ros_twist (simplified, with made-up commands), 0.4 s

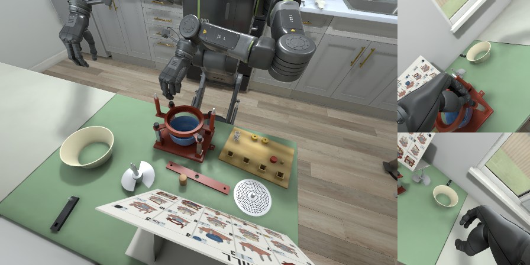R 413 -374 231, 0 0 -100, 100 -1 0, 34, tips 15 22 124, 24 71 125, 7 71 125, -10 40 66, -22 39 60. L 404 -63 154, 7 -2 -100, -96 26 -7, 0, tips 15 -50 122, 24 -50 125, 5 -50 124, -10 -43 56, -22 -42 51. Base. Camera 866 191 562, -62 -19 -76, -32 95 3

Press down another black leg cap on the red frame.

right_twist: {linear: {x: 0.000, y: 0.000, z: 0.000}, angular: {x: 0.00, y: 0.00, z: 0.00}}
right_gripper: {position: 0.034}
right_thumb: {thumb_x: 0.000, thumb_y: 0.000, thumb_z: 0.000}
right_index: {index_x: 0.000, index_y: 0.000, index_z: 0.000}
right_middle: {middle_x: 0.000, middle_y: 0.000, middle_z: 0.000}
right_ring: {ring_x: 0.000, ring_y: 0.000, ring_z: 0.000}
right_little: {little_x: 0.000, little_y: 0.000, little_z: 0.000}
left_twist: {linear: {x: 0.023, y: 0.001, z: 0.074}, angular: {x: 0.00, y: 0.01, z: -0.10}}
left_gripper: {position: 0.000}
left_thumb: {thumb_x: -0.010, thumb_y: 0.035, thumb_z: 0.027}
left_index: {index_x: 0.008, index_y: -0.020, index_z: 0.013}
left_middle: {middle_x: 0.000, middle_y: -0.020, middle_z: 0.017}
left_ring: {ring_x: -0.002, ring_y: -0.002, ring_z: -0.005}
left_little: {little_x: -0.001, little_y: -0.002, little_z: -0.007}
cmd_vel: {linear: {x: 0.000, y: 0.000}, angular: {z: 0.000}}
